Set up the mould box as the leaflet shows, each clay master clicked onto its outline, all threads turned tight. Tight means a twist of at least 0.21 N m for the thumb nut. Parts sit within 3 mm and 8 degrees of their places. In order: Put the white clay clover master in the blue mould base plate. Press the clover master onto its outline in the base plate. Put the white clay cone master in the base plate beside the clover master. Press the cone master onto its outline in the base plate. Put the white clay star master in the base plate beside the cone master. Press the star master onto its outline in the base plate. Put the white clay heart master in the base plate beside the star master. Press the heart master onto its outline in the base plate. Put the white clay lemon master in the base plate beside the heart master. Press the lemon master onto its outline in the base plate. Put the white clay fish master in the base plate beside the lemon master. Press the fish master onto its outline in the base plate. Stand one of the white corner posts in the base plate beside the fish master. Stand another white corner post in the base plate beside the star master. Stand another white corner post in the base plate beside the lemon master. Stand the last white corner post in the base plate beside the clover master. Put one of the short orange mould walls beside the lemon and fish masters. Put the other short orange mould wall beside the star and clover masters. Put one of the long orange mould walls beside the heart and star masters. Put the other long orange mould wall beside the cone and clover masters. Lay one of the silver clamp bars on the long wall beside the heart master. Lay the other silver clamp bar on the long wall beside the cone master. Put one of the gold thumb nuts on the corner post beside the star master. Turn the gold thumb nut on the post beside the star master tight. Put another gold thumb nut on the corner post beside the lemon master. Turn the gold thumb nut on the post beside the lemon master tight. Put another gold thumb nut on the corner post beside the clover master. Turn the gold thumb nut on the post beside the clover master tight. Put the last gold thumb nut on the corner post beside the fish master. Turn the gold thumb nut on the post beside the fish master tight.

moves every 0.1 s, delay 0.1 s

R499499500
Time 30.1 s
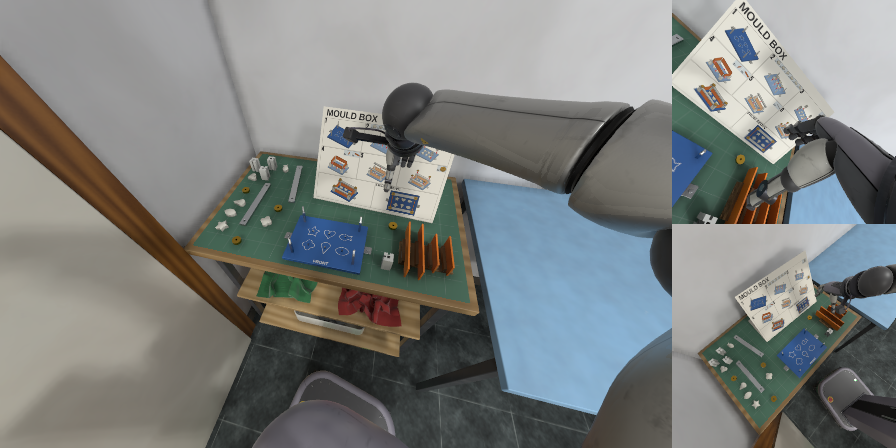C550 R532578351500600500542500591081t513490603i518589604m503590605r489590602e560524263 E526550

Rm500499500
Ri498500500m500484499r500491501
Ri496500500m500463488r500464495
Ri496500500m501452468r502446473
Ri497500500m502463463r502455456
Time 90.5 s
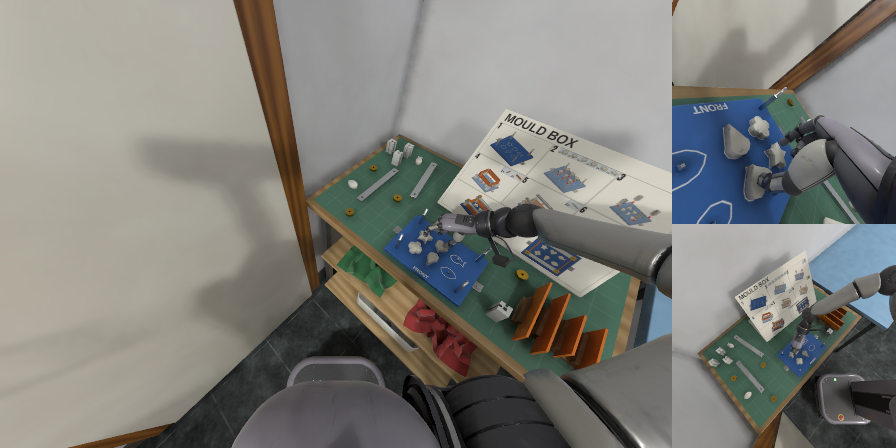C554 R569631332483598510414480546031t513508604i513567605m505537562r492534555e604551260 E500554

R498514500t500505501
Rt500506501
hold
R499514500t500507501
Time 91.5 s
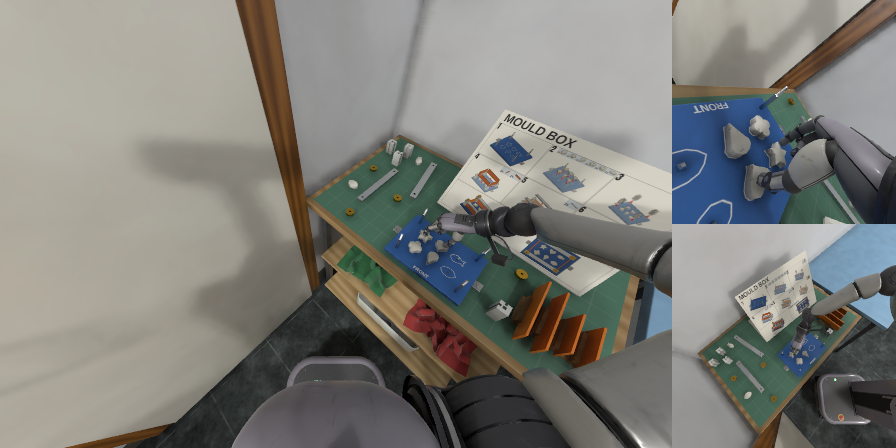C554 R570631332484598509413482546030t513510605i513567605m505537562r492534555e603550261 E500554

R496479501498499499500t499505500i500495500
R496463501496500494500t501510499i501489499m500500498r500500498
R497453500495500489500t500498500i500501500m500500501r499500500
R498456499494500487500i500504500m500500501r500500501
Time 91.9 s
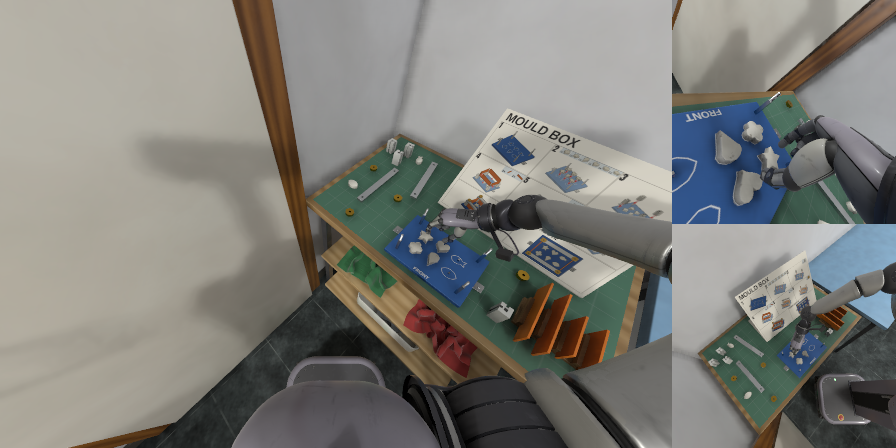C554 R568623331489599505412488546018t513517605i513560605m505537561r492534554e600542259 E500554

R499466500494500489500r500500501
R499476500495500492500
R499485501
R499492500
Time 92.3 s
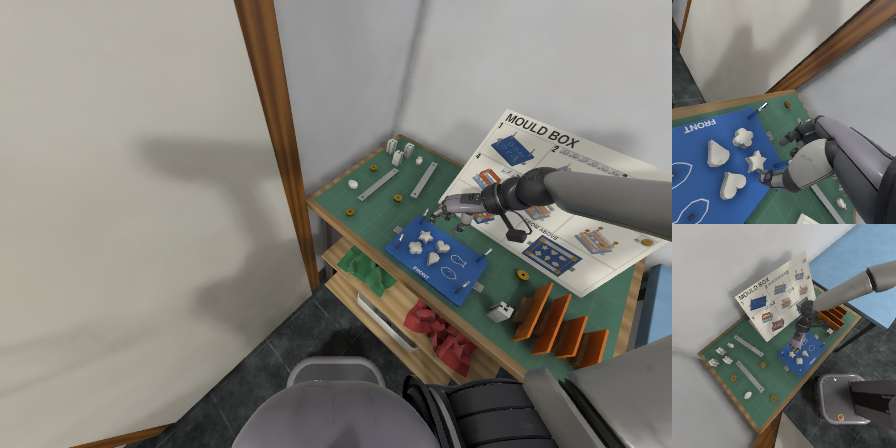C554 R569614331498600500412498547026t512513605i513566605m505537563r492534556e595533259 E500554

hold
R499498500500500499500
hold
hold
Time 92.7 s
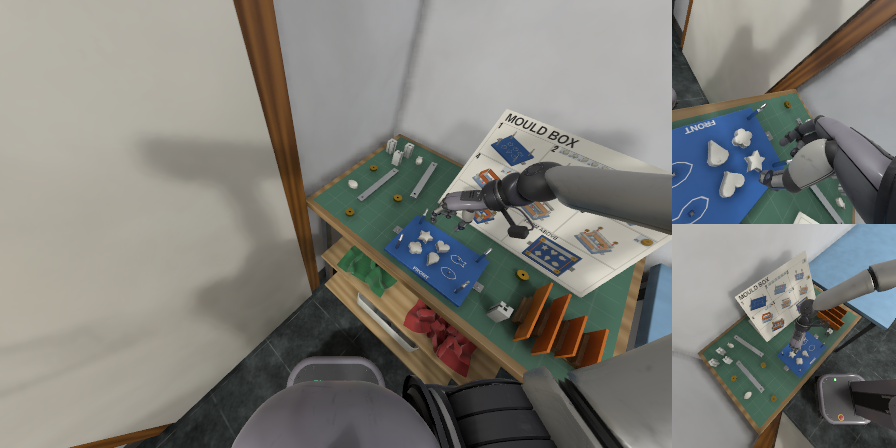C554 R569613331500600500412500547026t512512605i513566605m505537563r492534556e593531260 E500554

hold
B501500500
B508503500
B521509500
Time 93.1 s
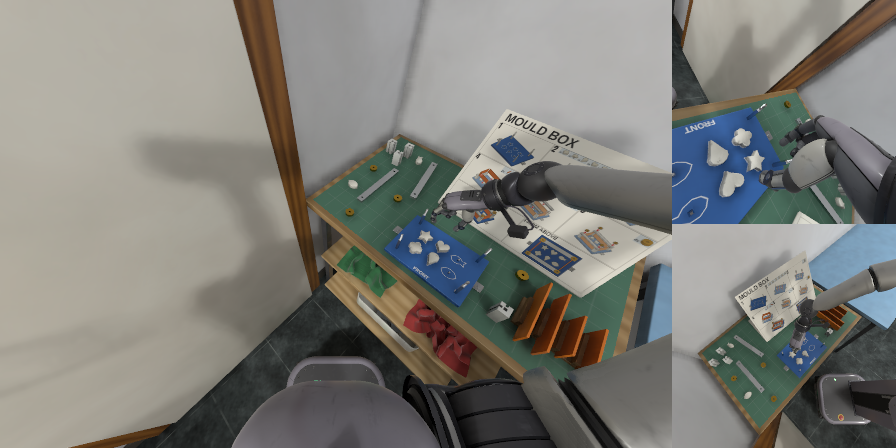C554 R569613332500600500412500547026t512512605i513566605m505537563r492534556e592531261 E500554

B535515499
B545519499
B552521499
B553521499
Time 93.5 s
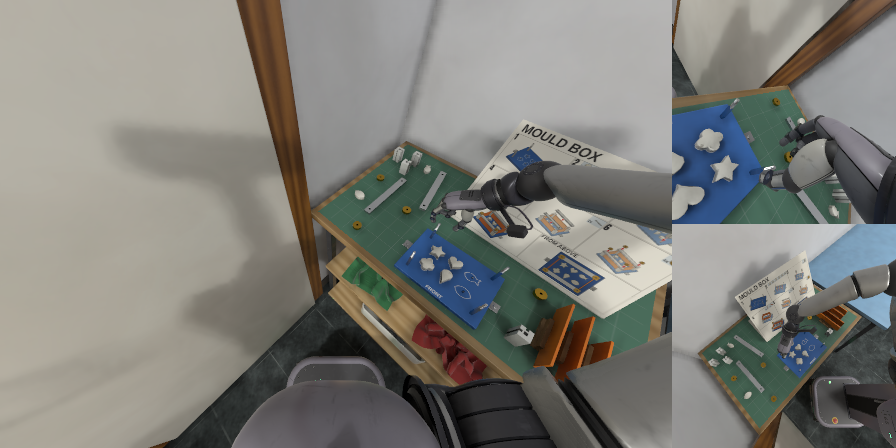C554 R569613331500600500412500547026t512512605i513566605m505537563r492534556e593531260 E500554

B549520499
B540517500
B528512500
B514506500
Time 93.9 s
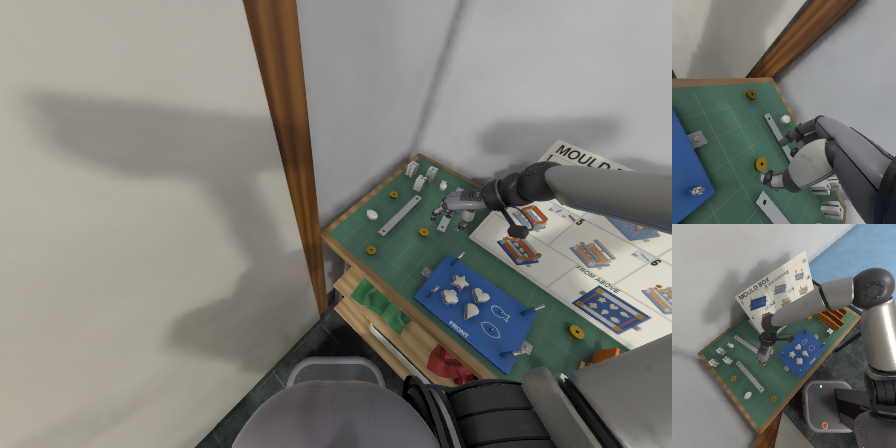C554 R569613331500600499412501547026t512512605i513566605m505537563r492534556e594531257 E500554

hold
hold
hold
hold
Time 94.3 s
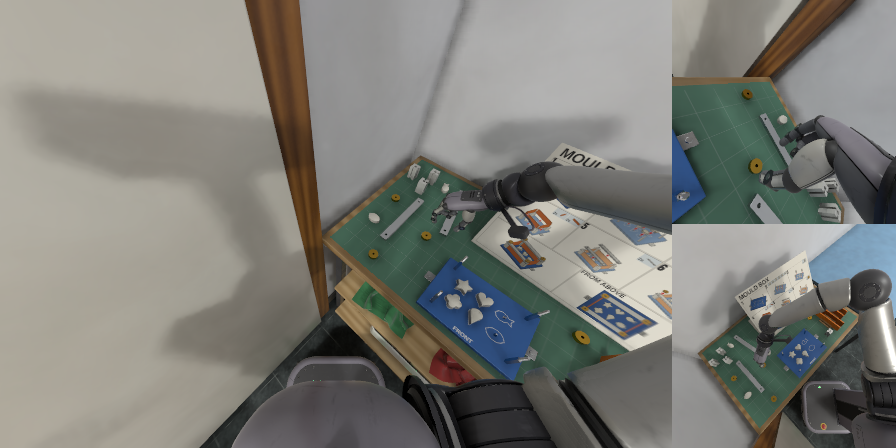C554 R569613331500600500412500547026t512512605i513566605m505537563r492534556e593531260 E500554

hold
hold
hold
R490499505500493500500
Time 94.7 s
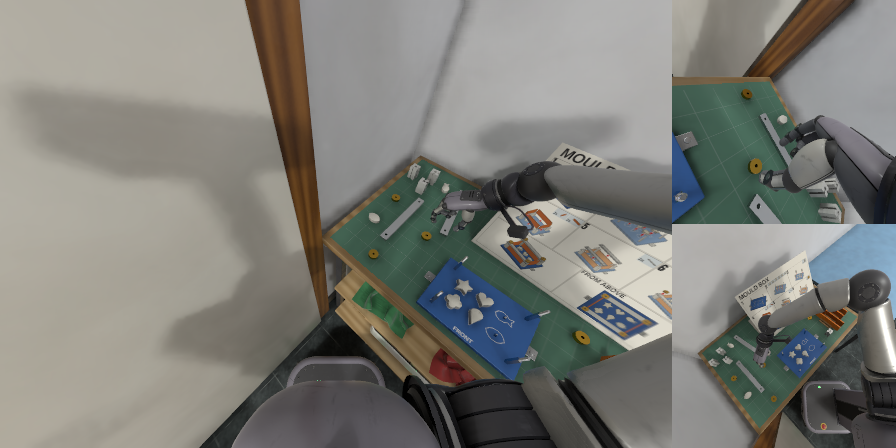C554 R569613331500600500412500547026t512512605i513566605m505537563r492534556e593531260 E500554

R480499512500485500500
R466499522500475500500
R455500529500467500500
R447500534500461500500
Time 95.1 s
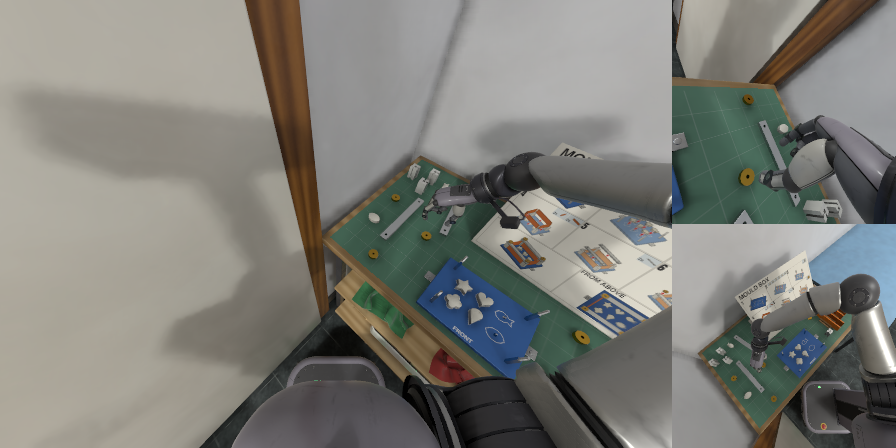C554 R561613337501600500404501526026t512512605i513566605m505537563r492534556e589533269 E500554

R443500536500458500500
R441502536500457501500
R441506535500457501500
R445518532500460501500
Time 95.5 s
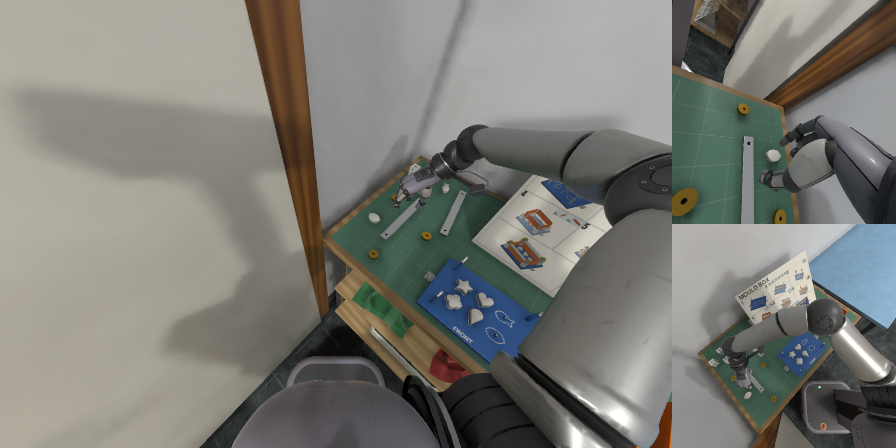C554 R543613348501600499402501481026t512512605i513566605m505537563r492534556e576541289 E500554

R452531528501465501500
R465539519501475501500
R478540511501485501500
R489531505
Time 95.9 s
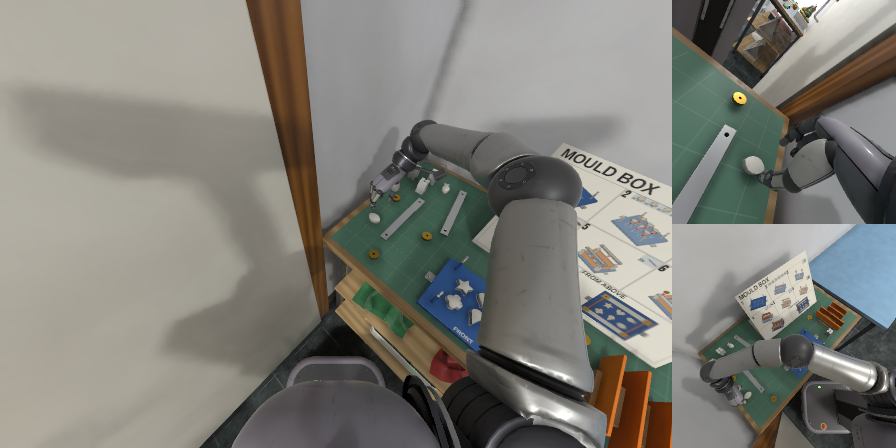C554 R531624355500600500413500451026t512512605i513566605m505537563r492534556e561555301 E500554

R495522501
R498513500
R499507499
R499504499
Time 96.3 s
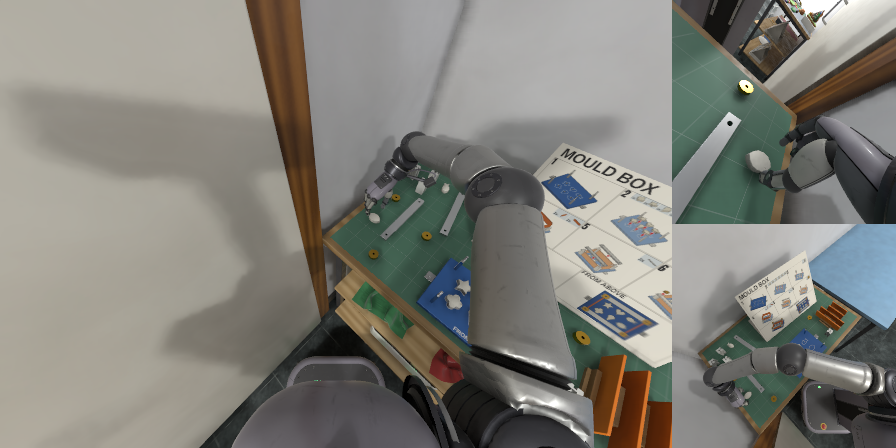C554 R530630356500600500414500449026t512512605i513566605m505537563r492534556e559559303 E500554

hold
hold
hold
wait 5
R500507498
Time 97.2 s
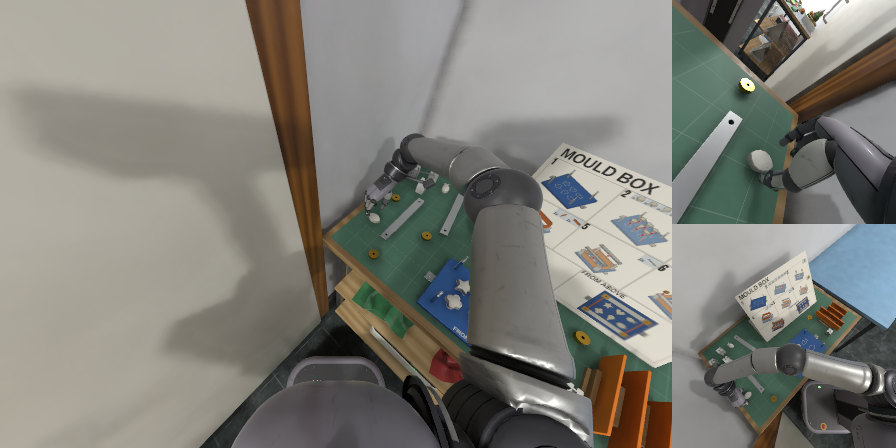C554 R530630356500600500414500449026t512512605i513566605m505537563r492534556e559559303 E500554

R500516498t500506499i499496500
R500521498499501500500t500507499
R499519498t500507500i500495500
R499513498i500495500
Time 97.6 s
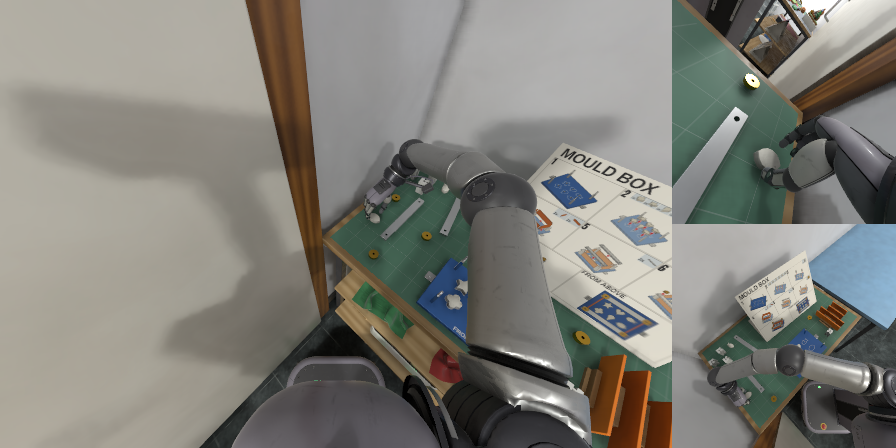C554 R530636355500600500414500450019t512518604i512562605m505537563r492534556e559563303 E500554

Rt500503500i500495500
Rt500504500i500495500
Rt500505500i500495500
Rt500502500i500497500
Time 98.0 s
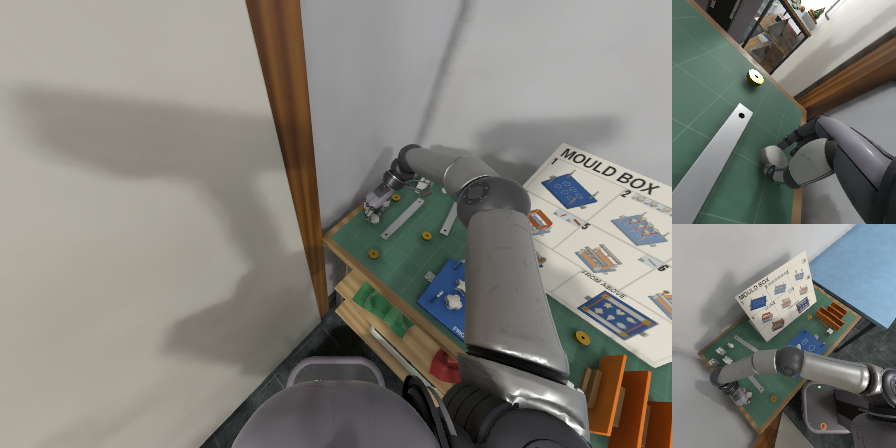C554 R530638355500600499414499450013t512521605i512558606m505537563r492534556e559564304 E500554

Rt501505499i501494499m500500499r500500499
Rt501512497i502488497m500500497r500500497
Rt502517495i503483495
R499498500m500500497
R499489500t501518494i502483494m500500497r500500498
R499476499r500500498
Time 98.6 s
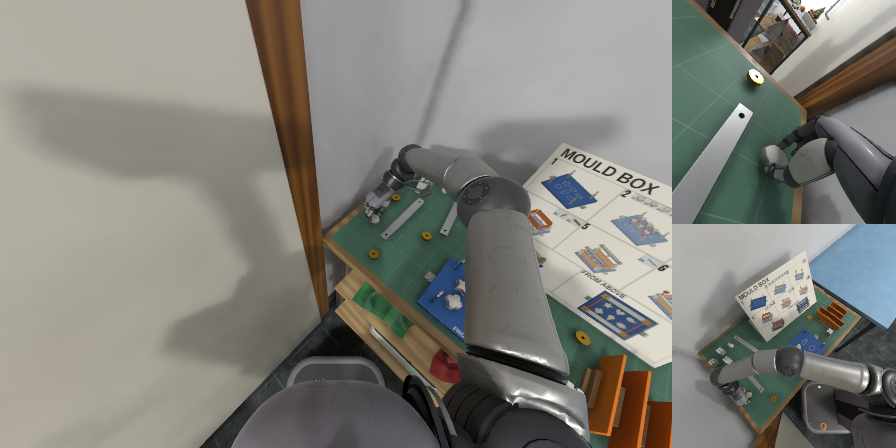C554 R530637355500600499414499450011t513523604i514557605m505537559r492534553e559564303 E500554

R501458497t501517495i502482494m500500497r500500498
R504445494t502517495i503483495r500500498
R513441485
R522445475m500500498r500500498
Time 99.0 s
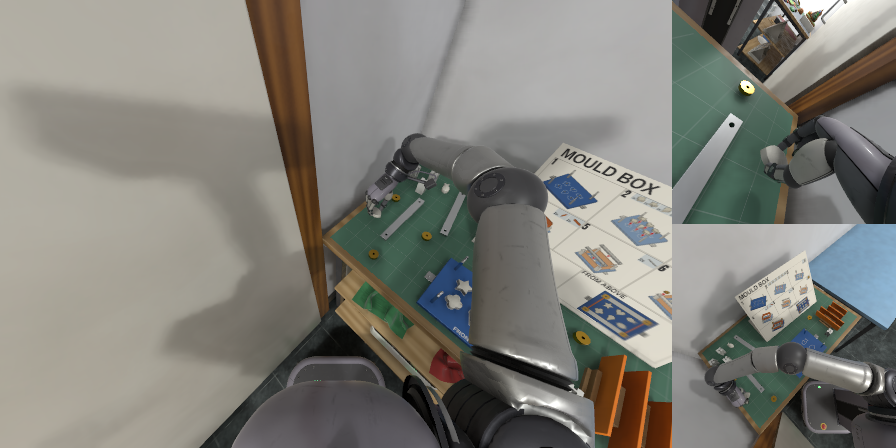C554 R531625354500600500414500450011t512523604i513556605m505537556r492534550e562553300 E500554

R533459464
R541473456500499500500
R546486451m500500498r500501499
R547494449499498500500
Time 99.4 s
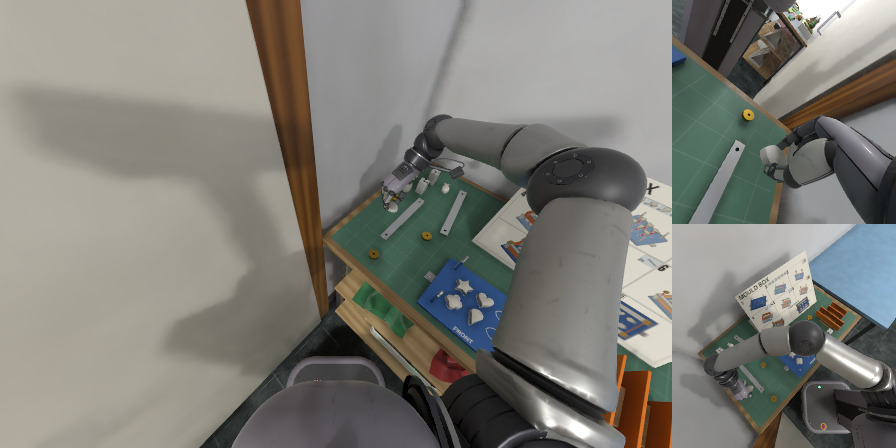C554 R542613344500600500414500450011t512523604i514556605m505537555r492534549e575542290 E500554

R548498448e540485456
R548499448499498500500
R548499448m500501499r500501499
R547499449
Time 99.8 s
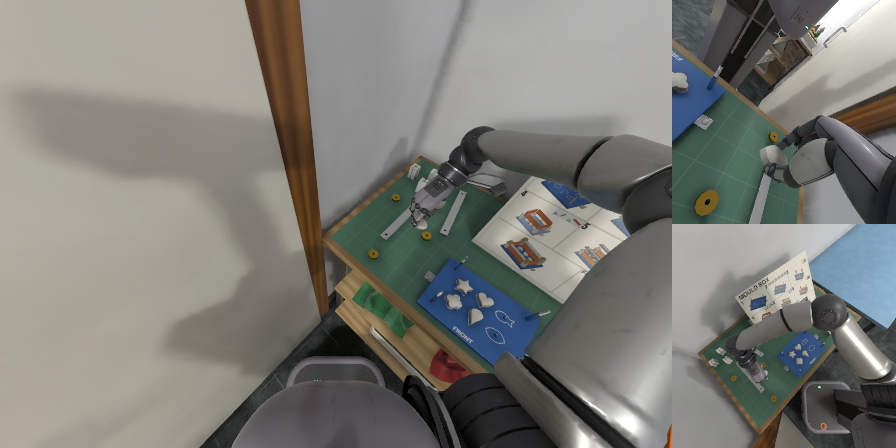C554 R557612328500600500414500448011t512523604i514556605m505537553r492535548e588537275 E500554

R543500453
R537500460499499500500
R528500469
R520499479
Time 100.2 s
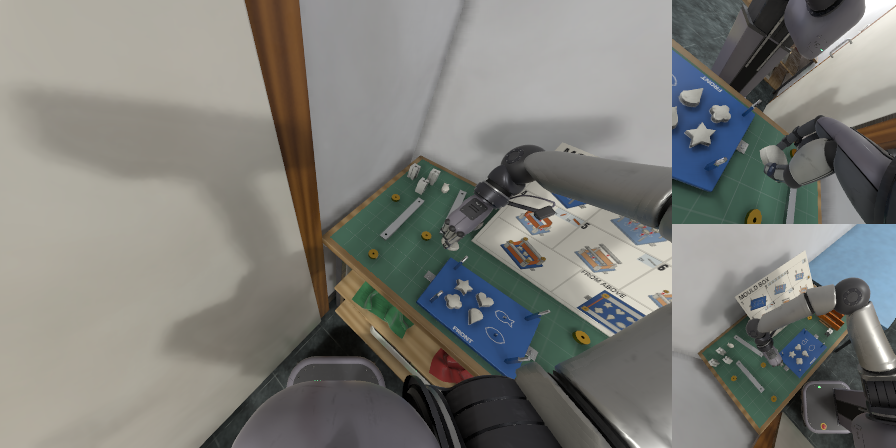C554 R571612315499600500415499448012t512523604i514556605m505538552r492536547e597538262 E500554

R511499487
R505499493500499499500
R502499497
hold
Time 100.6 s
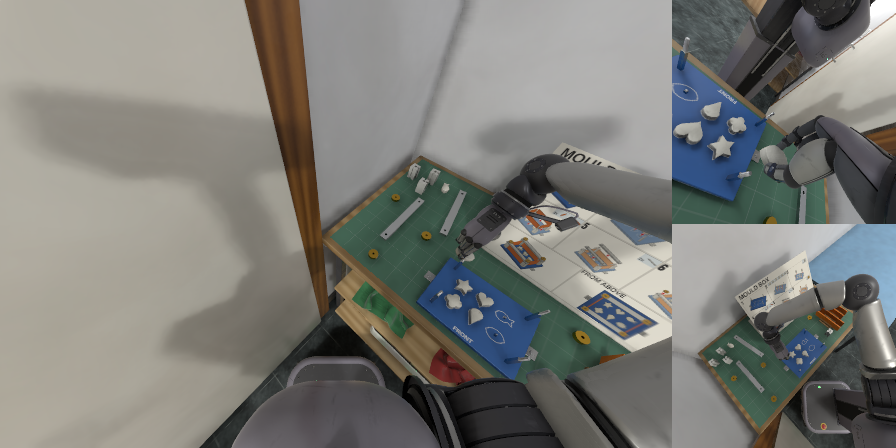C554 R575611310500600499415499447012t512523604i514556605m505538552r492536547e598539259 E500554

Rt503517495
hold
R499500500
hold
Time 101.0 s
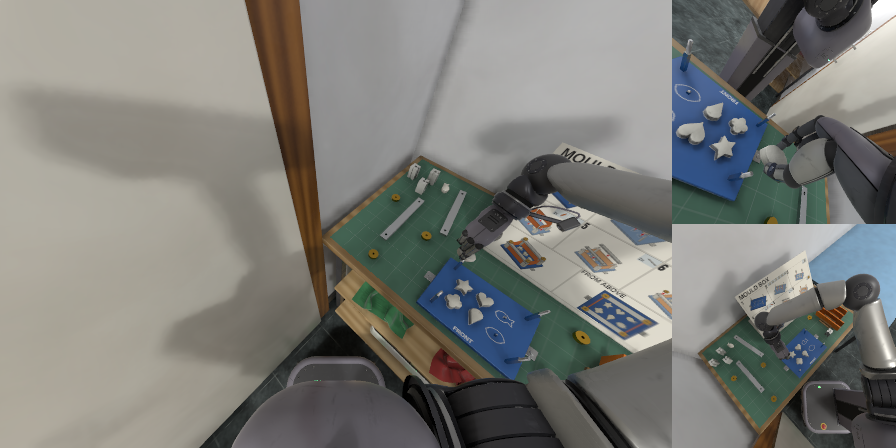C554 R575611310500600499415500447012t513523604i514556605m505538552r492536547e598539259 E500554

B499500500
B492497500
B479492500
B465486501
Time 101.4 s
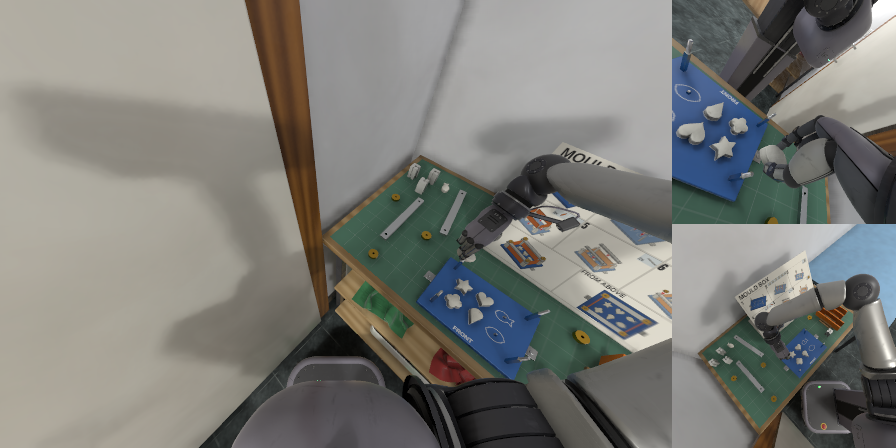C554 R575612310500600499415500447012t514523604i514556605m505538552r492536547e599539258 E500554

B454482501
B448479501
B447479501
B450480501
